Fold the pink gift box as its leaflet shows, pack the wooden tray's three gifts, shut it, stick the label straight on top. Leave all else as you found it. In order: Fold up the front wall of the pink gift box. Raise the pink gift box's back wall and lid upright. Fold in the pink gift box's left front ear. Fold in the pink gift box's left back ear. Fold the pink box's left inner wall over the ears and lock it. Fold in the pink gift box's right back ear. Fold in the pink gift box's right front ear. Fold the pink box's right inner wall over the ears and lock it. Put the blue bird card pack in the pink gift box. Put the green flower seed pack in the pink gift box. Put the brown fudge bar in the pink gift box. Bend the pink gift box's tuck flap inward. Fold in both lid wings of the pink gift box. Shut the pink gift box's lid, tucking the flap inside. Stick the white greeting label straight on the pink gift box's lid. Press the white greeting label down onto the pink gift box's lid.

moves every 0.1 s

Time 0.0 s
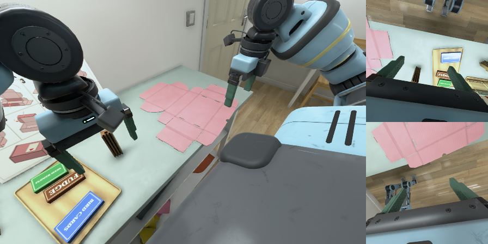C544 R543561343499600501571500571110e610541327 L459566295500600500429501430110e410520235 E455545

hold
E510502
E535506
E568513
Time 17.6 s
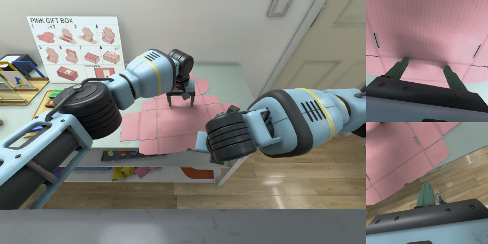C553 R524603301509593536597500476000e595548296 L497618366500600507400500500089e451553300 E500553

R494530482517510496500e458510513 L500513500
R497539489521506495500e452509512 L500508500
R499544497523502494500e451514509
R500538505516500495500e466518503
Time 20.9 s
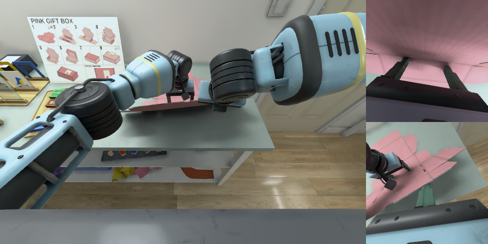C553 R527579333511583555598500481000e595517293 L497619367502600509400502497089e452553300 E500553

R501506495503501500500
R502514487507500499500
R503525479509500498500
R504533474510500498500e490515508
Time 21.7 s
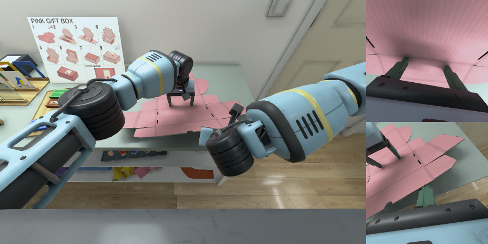C553 R529603317513573567598501480000e589532298 L497619368500600507400501497089e455553300 E500553

R501549486e488535506 L496487510498494500500
R499546488e488534504 L496485505499494500500
R497535491e490527502 L494488499
R497524495e492518501 L495492492499499500500e467503509
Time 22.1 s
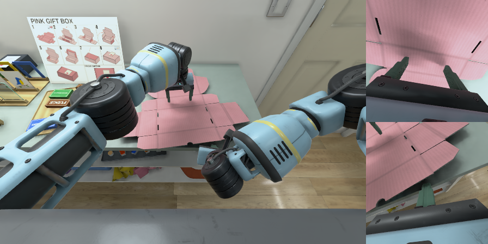C552 R529619312513572568598501480000e584544300 L496613370500600506401500489089e459550299 E500553

R497527496 L491497489498499500500
R497527497 L491496484
R498525498 L488496479498500500500
R500501503499500500510 L504505511500500500500
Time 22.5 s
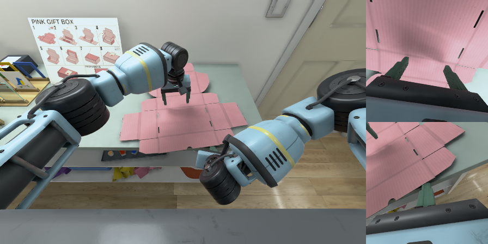C552 R528620312514568572598502479000e582547301 L492611363500600504401500489089e441553303 E500553

R500500504499500500505 L509507522
hold
hold
hold
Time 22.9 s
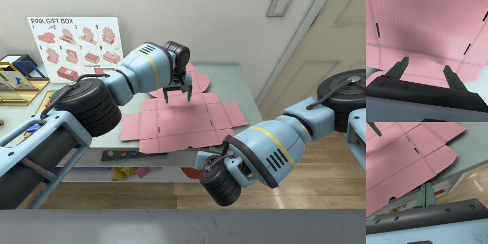C553 R528620311513569571598503480000e583547301 L494612367500600504401500488089e451552301 E500553

R504500495
R505500487e499501501
R504497486499500500500
R503492491497500500500 L500500499
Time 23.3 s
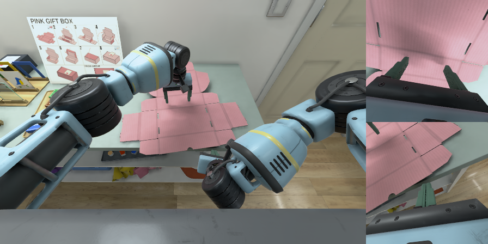C553 R529620307513569571598502479000e582547300 L494612367499600505401500488089e451552300 E500553

R506485498494499500500
R509477504491498500500
R512469511487497500500e535459488
R514467518486497500500
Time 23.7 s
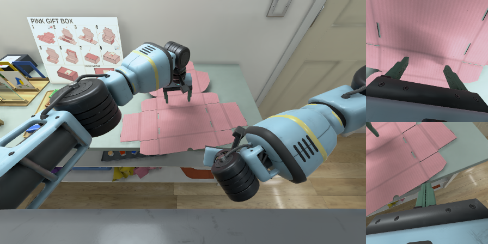C553 R533610308512578561598500482000e593536297 L494612367499600504401500488089e451552301 E500553

R514475531489495500500
R513489542493494500500
R513497548495494500500e521491487
R513499549496493500500e512493491
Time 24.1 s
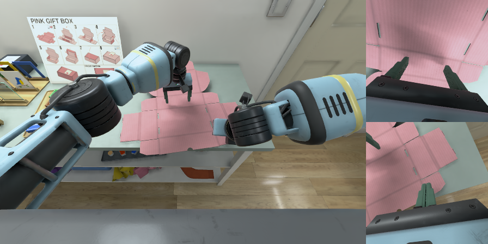C553 R539603325507585552599499489000e606528290 L494612367500600504401500488089e451552301 E500553

R512500549497493500500e509496494
R512501549497493500500e505500497
R513500550497493500500
R512500549496494500500
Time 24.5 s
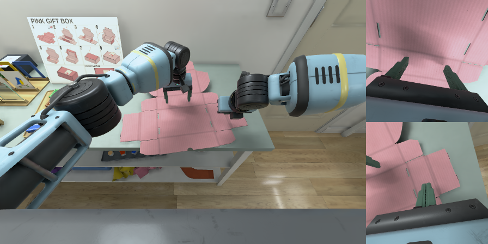C553 R544603346501588548600499500000e608527289 L494612367499600505401500488089e451552301 E500553

R512500548496494500500e491502506
R511499547497493500500e488504508
R511501547497493500500e487507508
R511505543497494500500e483512511
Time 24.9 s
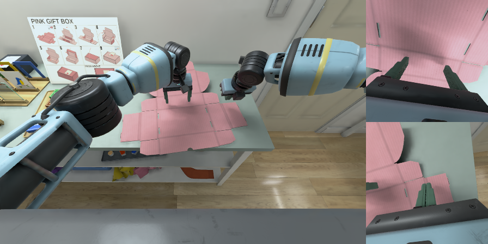C553 R550603367497590543600499509000e603529292 L494613367499600504401500488089e451552301 E500553

R507513533499496500500e484515510
R504525521499497500500e486517508
R502529510e490518506
R500527504
